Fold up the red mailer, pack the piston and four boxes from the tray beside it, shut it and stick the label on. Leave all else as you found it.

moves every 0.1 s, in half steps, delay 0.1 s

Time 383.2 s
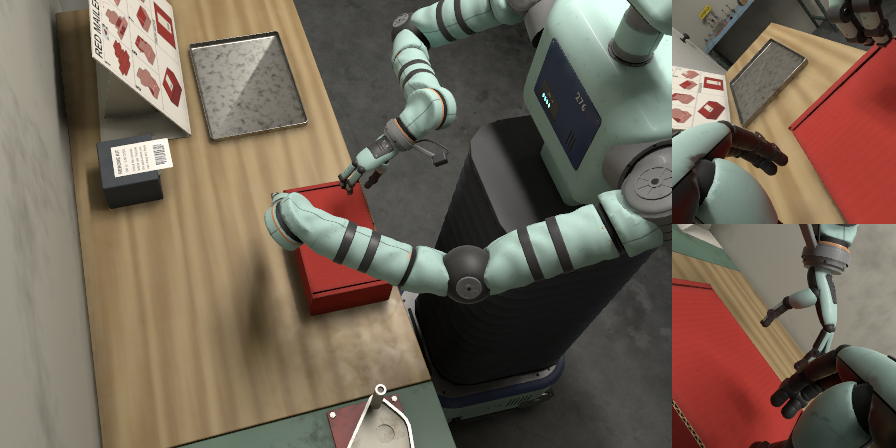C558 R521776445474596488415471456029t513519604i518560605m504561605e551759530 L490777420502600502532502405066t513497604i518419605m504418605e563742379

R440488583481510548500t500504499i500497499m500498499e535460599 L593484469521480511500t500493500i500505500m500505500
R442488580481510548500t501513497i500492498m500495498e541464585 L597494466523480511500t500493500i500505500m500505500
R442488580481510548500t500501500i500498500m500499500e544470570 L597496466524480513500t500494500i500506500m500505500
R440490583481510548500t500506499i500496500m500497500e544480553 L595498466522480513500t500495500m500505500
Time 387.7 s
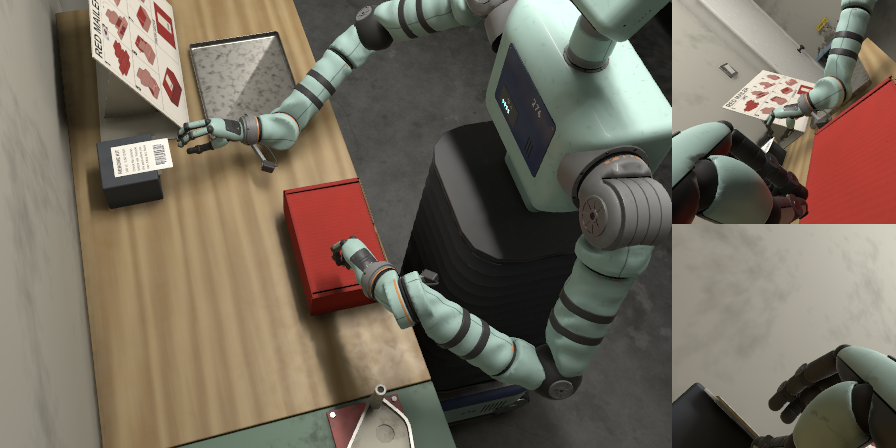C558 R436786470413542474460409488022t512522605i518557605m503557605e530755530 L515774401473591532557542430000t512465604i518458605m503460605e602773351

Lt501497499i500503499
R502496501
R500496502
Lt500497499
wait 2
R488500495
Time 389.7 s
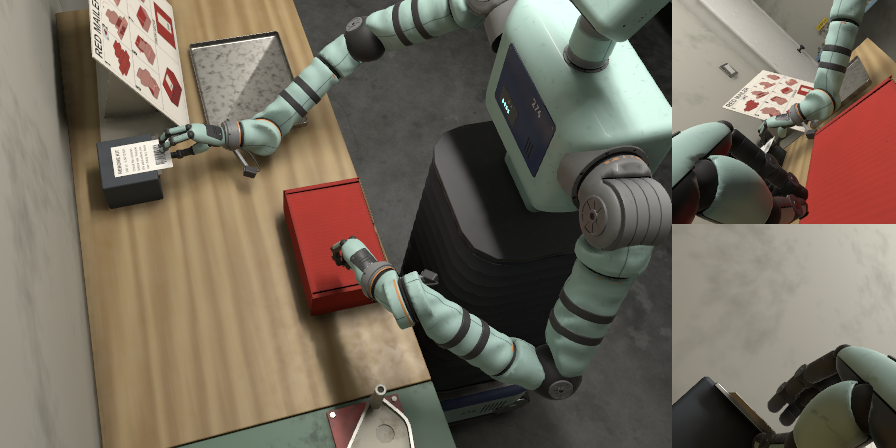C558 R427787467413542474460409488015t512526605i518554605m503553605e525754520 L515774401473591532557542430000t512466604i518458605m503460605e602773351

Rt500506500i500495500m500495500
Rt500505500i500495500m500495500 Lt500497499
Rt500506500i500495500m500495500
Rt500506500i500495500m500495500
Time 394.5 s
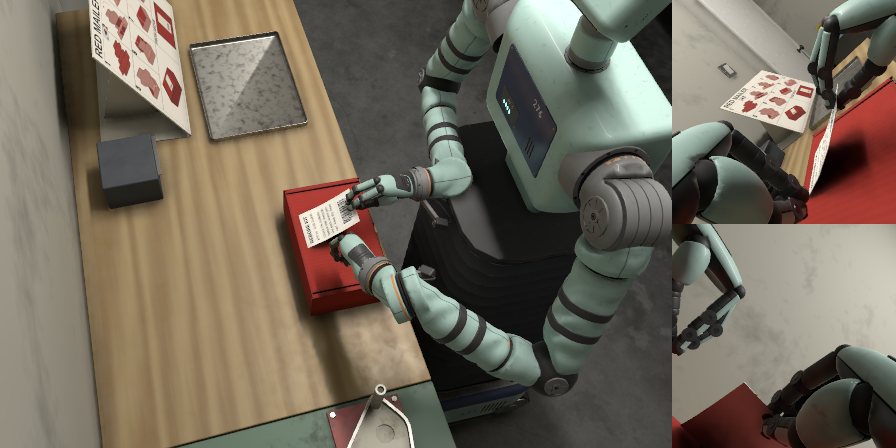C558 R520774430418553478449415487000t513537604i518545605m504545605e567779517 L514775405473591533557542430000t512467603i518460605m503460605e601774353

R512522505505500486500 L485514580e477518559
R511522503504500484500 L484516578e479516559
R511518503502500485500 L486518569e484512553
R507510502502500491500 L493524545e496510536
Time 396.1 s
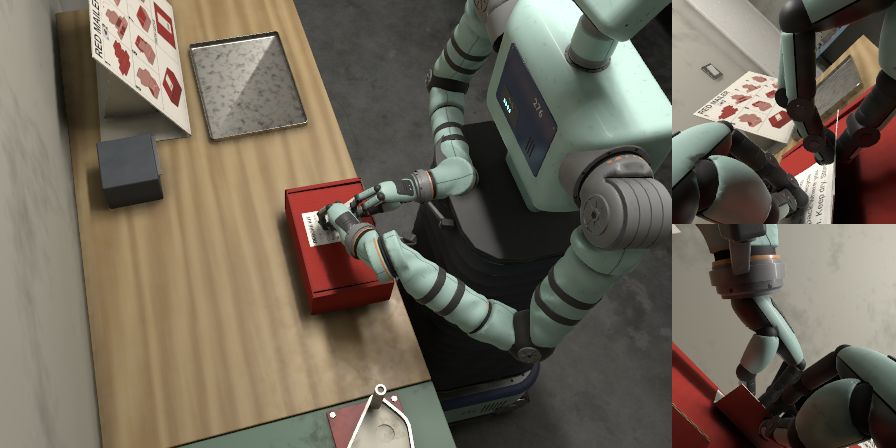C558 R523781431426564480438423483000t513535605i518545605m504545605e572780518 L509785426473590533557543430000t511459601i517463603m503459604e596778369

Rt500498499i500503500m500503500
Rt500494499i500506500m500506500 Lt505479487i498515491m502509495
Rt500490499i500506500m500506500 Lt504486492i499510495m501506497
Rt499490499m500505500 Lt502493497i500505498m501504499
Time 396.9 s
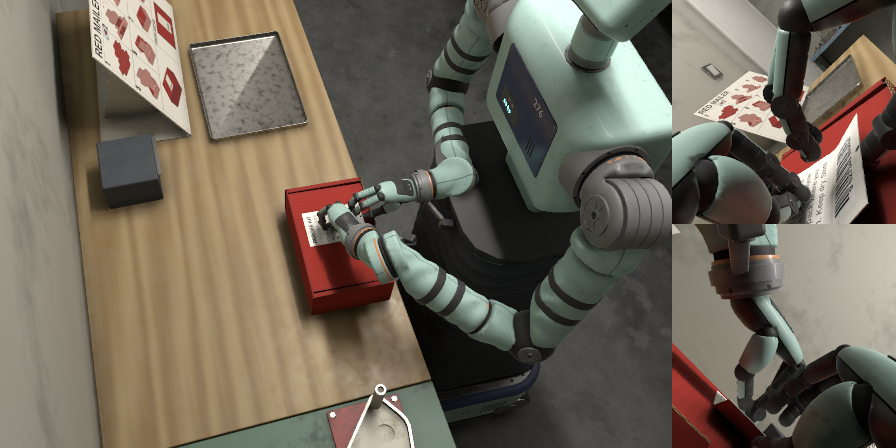C558 R523781430426564480438423483019t513521604i518553605m504553605e572780518 L509785426473590533557543430000t511461602i520460605m503459604e596778369

R511498503t499501500 Lt501491496i499508497m501504499
R514496505t499502500 Lt503480489i498516492m501508496
R511498503t500503500 Lt505474484i496518489m501510494
R509498502t500503500 Lt505476486i497515491
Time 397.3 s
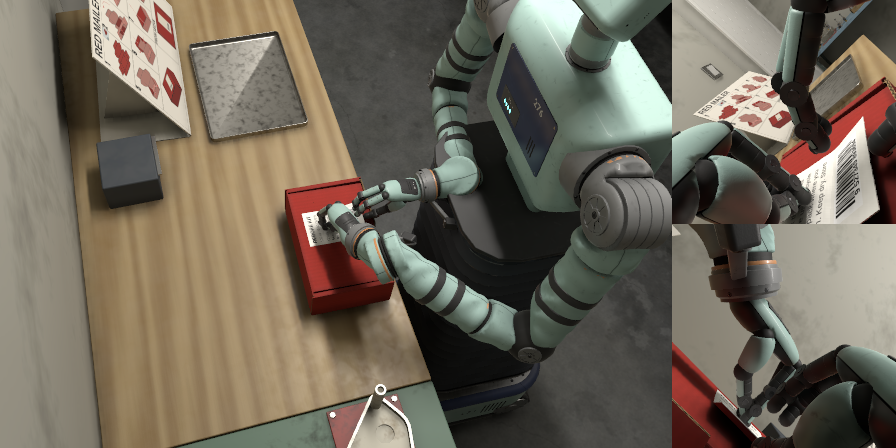C558 R525781431426564480438423483019t512522604i518554605m504553605e573780518 L509785426473590533557543430000t511458600i518463604m502459604e596778369

R509498502e499500502 Li499516491m502510495
R509498502 Li499516490m500511494
R511498503t500501500 Li498517490
R514498505 Lt505480488m500512494
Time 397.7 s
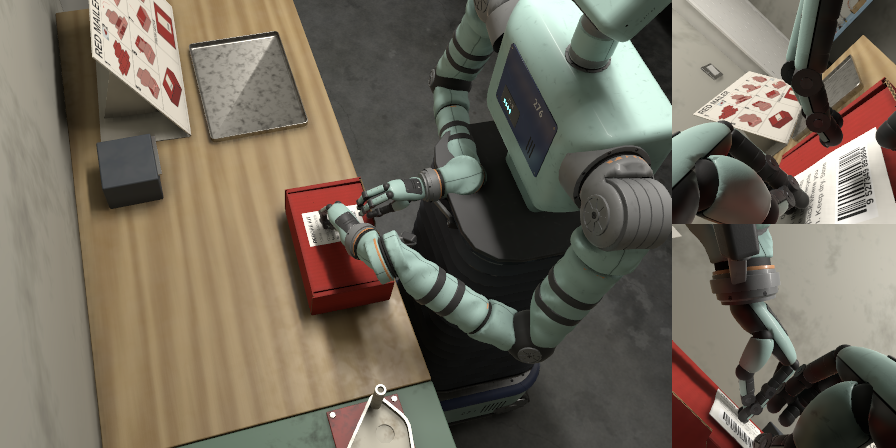C558 R527781432426564480438423483017t512525604i518554605m504553605e573780519 L509785426473590533557543430000t512456600i517464603m505458605e596779369

R516498504 Lt504480487i499516491m499511494
R513498503 Lt502486491i500512494m499509496
R509498502 Lt501492495i500507496m500506497
Lt501500500i502502499m500503499
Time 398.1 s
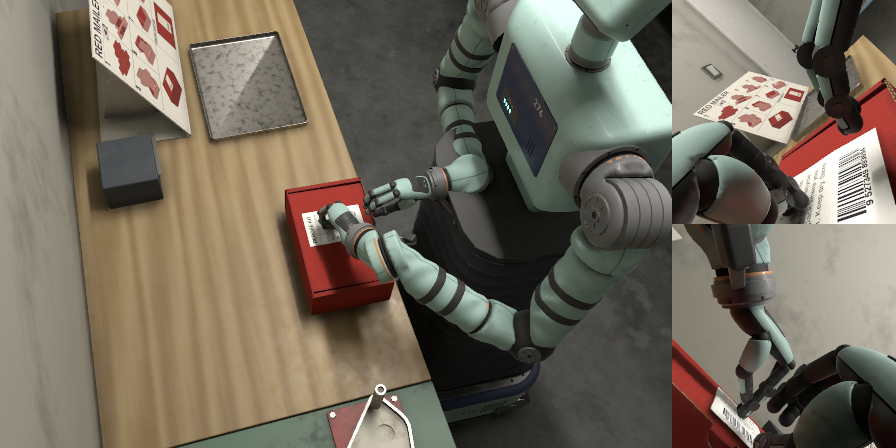C558 R530781433426564480438423483016t512525604i518554605m504553605e576780520 L509785426473590533557543430000t510455599i516464603m501459605e596779369

Lt501508504i505496502m501500501
Lt500507503
hold
Lt498506502
Li501499500m501501500
R498498500
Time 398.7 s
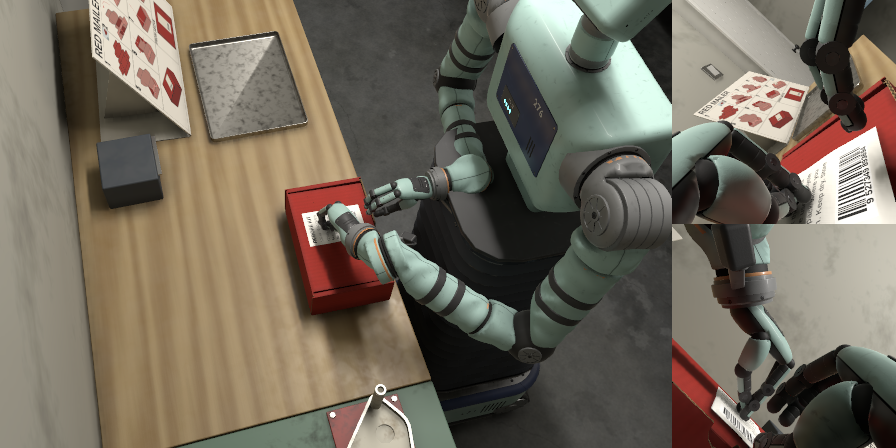C558 R530781433426564480438423483016t512525604i518554605m504553605e576780520 L509785426473590533557543430000t511457600i520461604m502458605e596779369

hold
Lt497506501i501498501
hold
Li502497501
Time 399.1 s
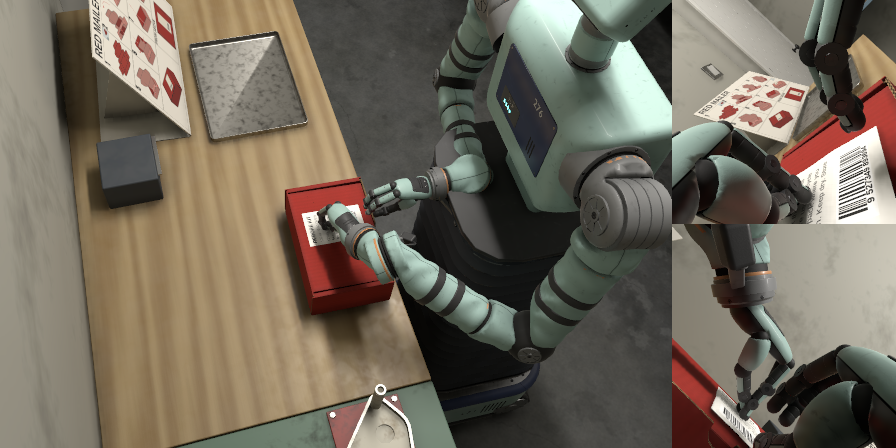C558 R530781433426564480438423483016t512525604i518554605m504553605e576780520 L509785426473590533557543430000t512458600i520462604m503458605e596779369

R496496501503496495500t500504500i500497500m500496500
R489492499506486484500
R483490496509478477500t500504500i500497500m500496500
R478488493508476475500t500504500i500496500m500496500
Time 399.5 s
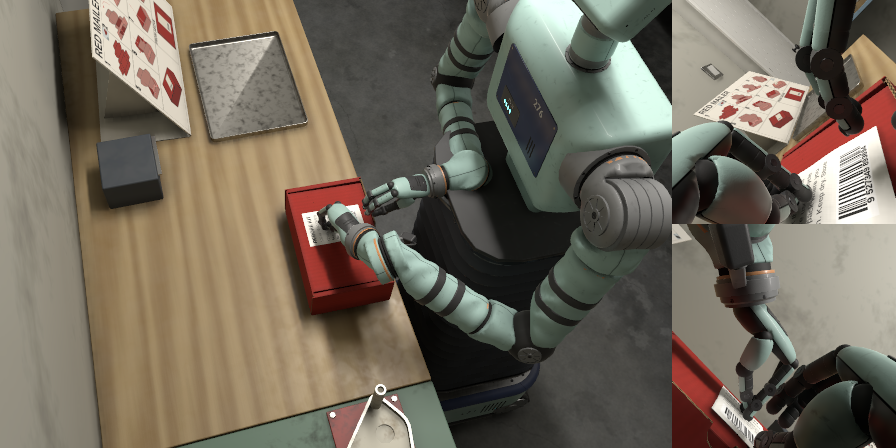C558 R529781432431569478435427479012t513527604i518552605m504551605e574779521 L509785426473590533557543430000t512458600i521461604m503458605e596779369

R469492491506480482500t500504500m500496500e451488510
R458502490504488491500t500504500i500496500m500496500e449488502 Lt496505502
R456510490501496496500t500504500i500496500m500495500e464492496
R467514492t500504500i500496500m500495500e476494496
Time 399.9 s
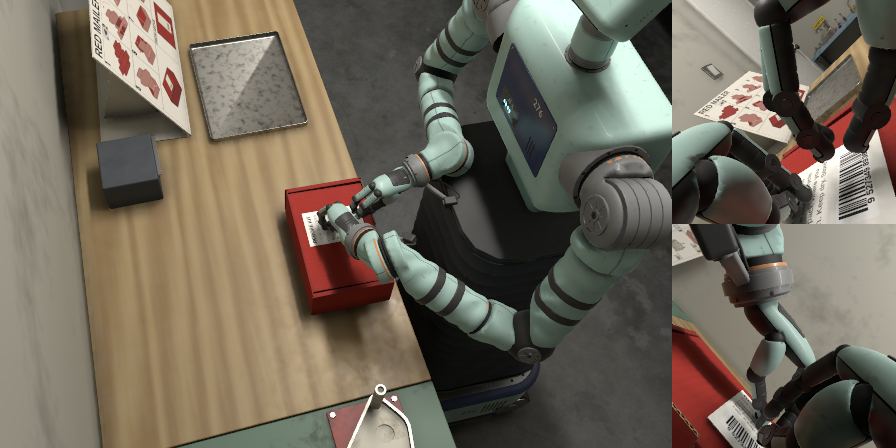C558 R522781430444578473430438465003t513532604i518548605m504546605e564777523 L509785426473590533557543430000t512458600i521461604m503459605e596779369

R480516495t500504500i500496500
R491516498t500502500m500500499 Lt496506501
R505514503t500506498i499496499m500498499 L498506499i502497501
R516510504t501510496i499491497m500495498 L487506497
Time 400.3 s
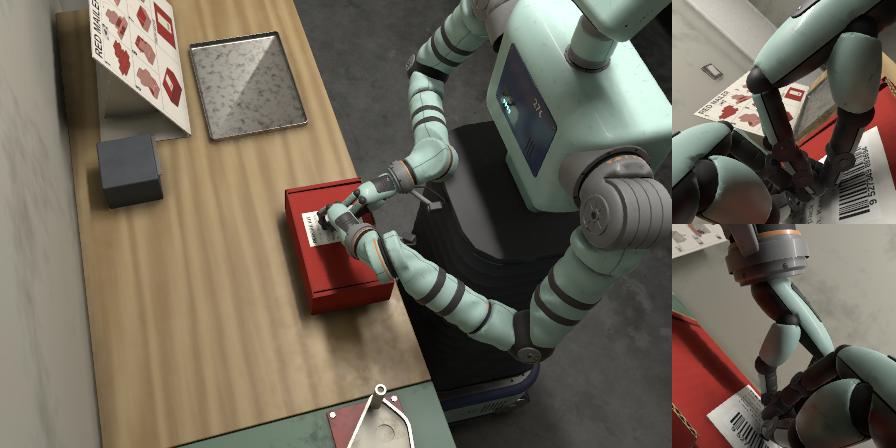C558 R517784429444578472430438465000t513537604i518545606m504542605e561776523 L509785426473590533557543430000t512458600i521461604m503459605e596779369

R520504505t502515493i498486494m501492497 L478504495500502498500
R520502505t502514493i498485493 L475504492
R520502505t501507496i499491496m500496498 L475504492
R522500505t501502499i501495498m499498499 L475504492500500500500
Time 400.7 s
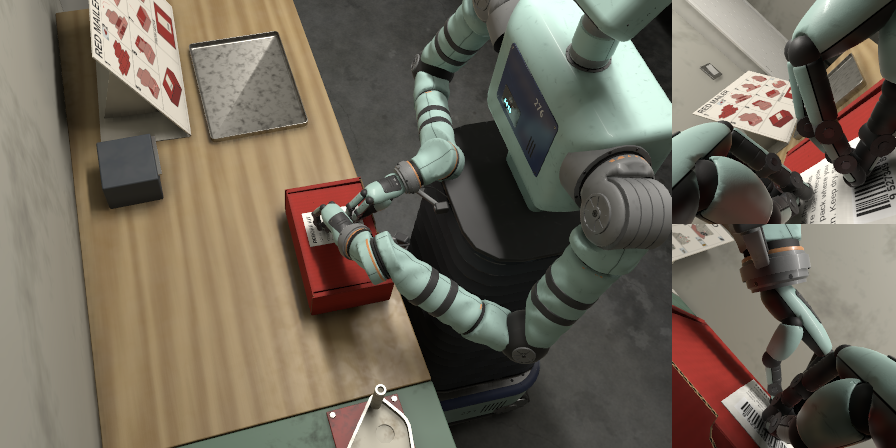C558 R521786430444578472430438465000t512540603i516545606m504541605e564777524 L506785425473591533556542429000t512460599i522460605m503460604e593777368

R517500502 L480504495
Rt501504499i500494498
Rt501505499i499493498m501498499 Li500499500
Rt501506498i499492497m501497499
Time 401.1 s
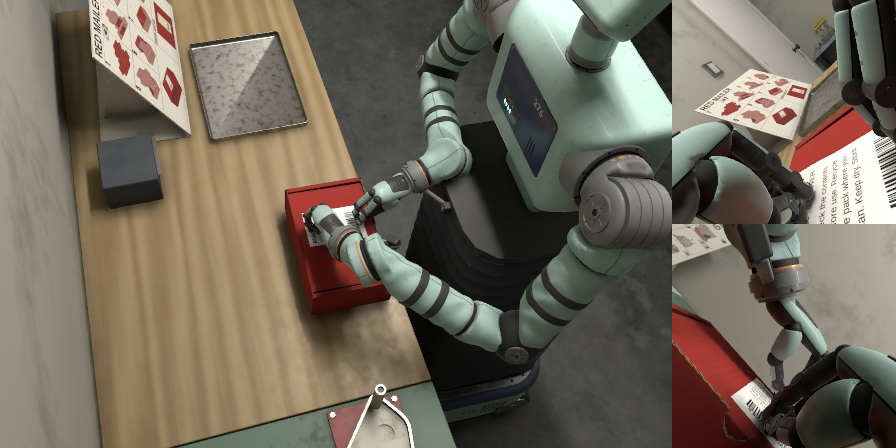C558 R525786430445579473429438465000t512539603i518545606m503541605e566777525 L502785425473590533556543429000t512460600i522460605m503461604e590777368

Rt502507497
R500500500t502508497i500491496m500497498
R500504500t501506498i500493497
R496506499t500499500i500497499m500500499 L501504498
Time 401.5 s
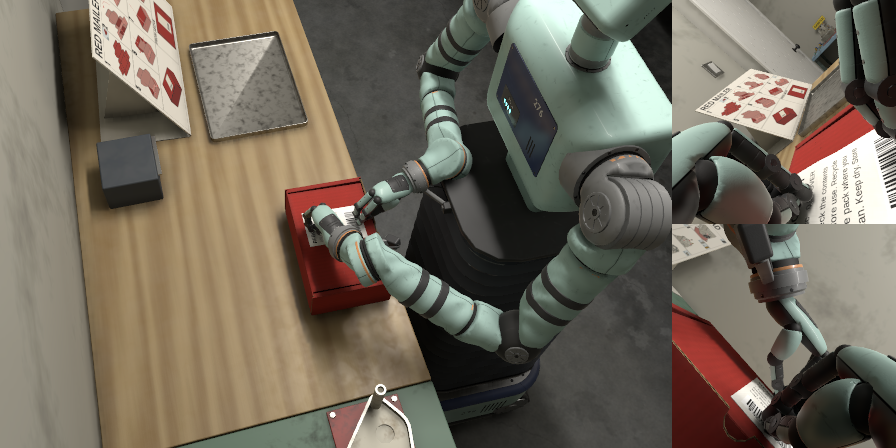C558 R525786430444579473430438465000t512540603i518545606m504541605e566777525 L502785425473590533556543429000t512460600i521461605m503461604e590777368

R487504499t501501499i499495498m500498499 L508504500
R481504497t501502500 L513504503t495504501
R480504495e481496497 L515506502
R482504494 L515506502
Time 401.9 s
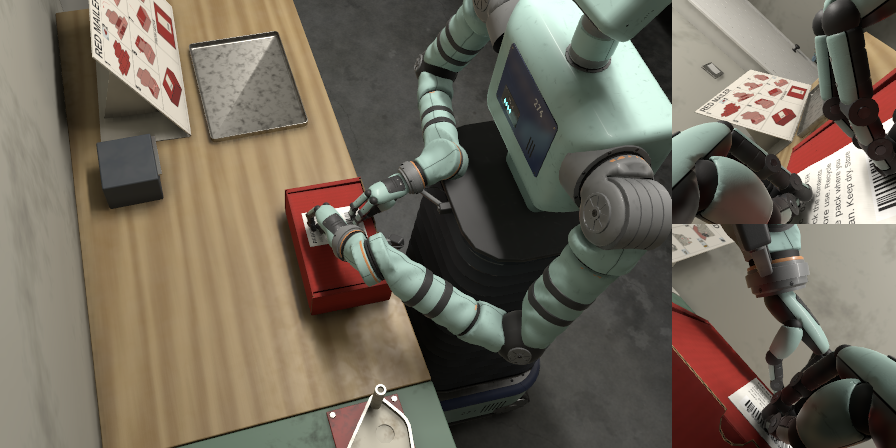C558 R522786430444578472430438466000t513540603i518546606m503541604e565777524 L504785425473590533556543429000t512460599i521461605m503459605e591777368

R480504495 L517506504
R483504496 L513506503
hold
hold
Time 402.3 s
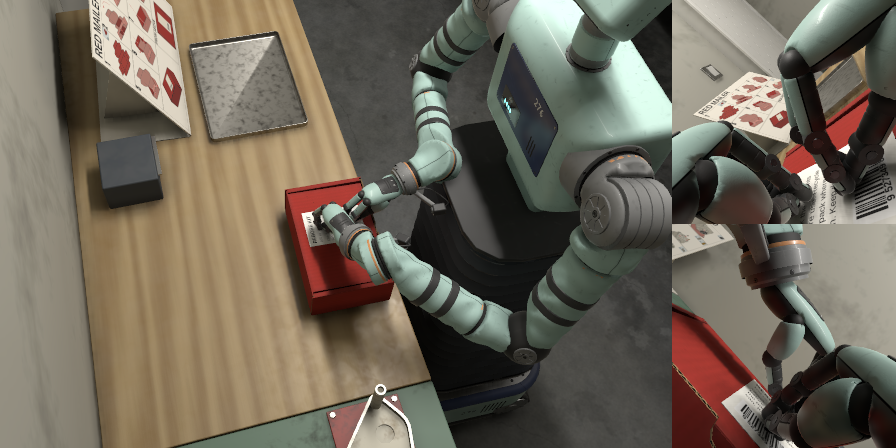C558 R519786429444578472430438466000t513541603i518546606m503541605e562776523 L507785426473590533556543429000t512460599i521461605m503459605e594778368

Lm501501500
hold
R495486505t500498500i499496498m500501500 L502490493t495507502i502495502m500498501
R489456513t500484503i500509501m500510502 L504464484t495519504i503485504m500490502
R475436531t500471502i500523501m500525502e478486520 L510442467t495532503i502470504m500473503e492488469
R454440557t500467501i501526500m499528501e464470548 L519440442t496534501i501470502m499472501e501484452
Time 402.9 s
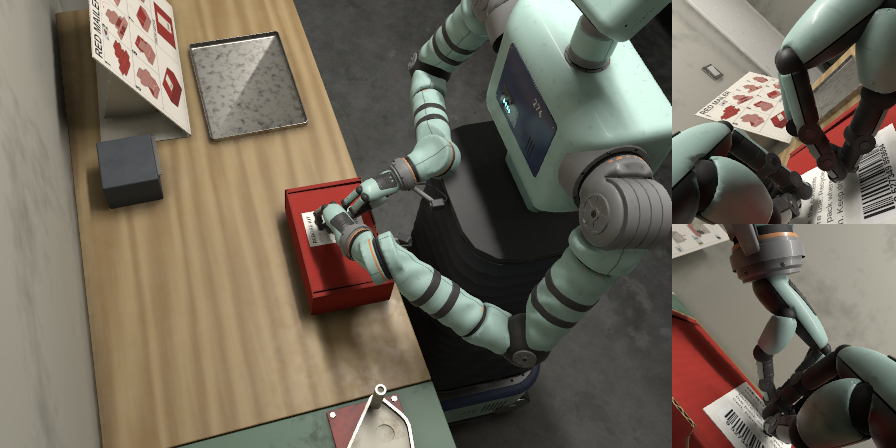C558 R518782431445579472429438465000t512538604i518547606m503543605e562776524 L507782424473591533556542429000t511463600i523457606m503458605e593777366

R440450573t500475499i500521499m501519499e461458567 L523444424t500523500i498478500m500480499e509478438
R432456576m501513498e461446576 L523448418i498490498m500487498e514474431
R428458577m501507499e463436577 L523452416t502504501i498493498e518468432
R429458579e470428578 L523454416t502501501i497494498e521466435
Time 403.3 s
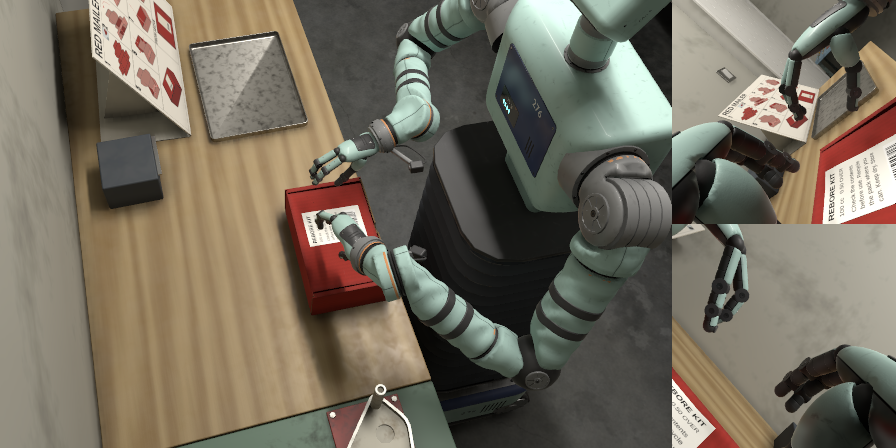C558 R505771445445579472429438465052t513506605i518573606m503569606e553767538 L511770409473591533556542429053t508496603i522430609m503430606e595773353

R439462571e477428567 L521460427t502500501i497495498e519468444
R452470555 L517468442t502499501i498496498e516474457
R470480536 L511478462t502499500i499496497e510482473
R489490515 L506488484e503492489
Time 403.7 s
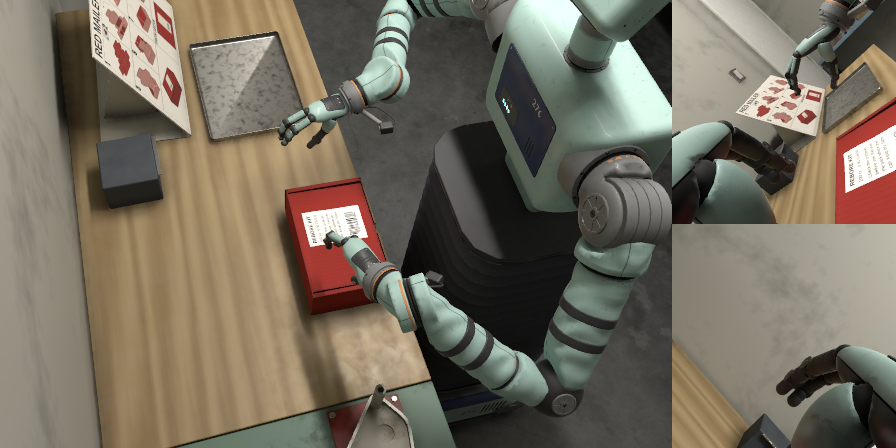C558 R491763460445579472430438465057t513504604i518574606m504574605e548751553 L515762393473591533556542429057t510497604i519428608m503426606e599766341

hold
Li500499499
hold
Lt501500501i499501500
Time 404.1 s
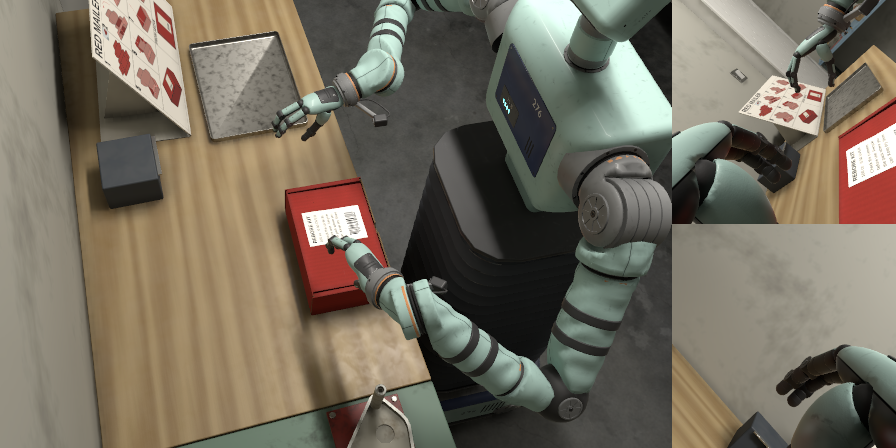C558 R490762462445579472430438465057t513504604i518574606m504574605e548749555 L516761391474591533556542429058t511496604i519426606m503426606e600765340

hold
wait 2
L500500500
R502498501
hold
